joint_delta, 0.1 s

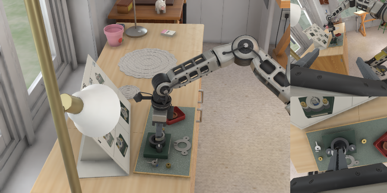R joints -51 140 31 77 -55 65 20, 531 -350 94, 9 -1 -100, -7 -100 0, 3. L joints 42 48 -6 99 -56 88 -71, 425 202 253, 5 -96 -27, -90 7 -44, 110. Torso joints 217. Base. Camera 487 714 1015, 7 -81 -58, -100 -4 -5

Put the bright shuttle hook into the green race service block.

R488501497484502487510497 B500500500
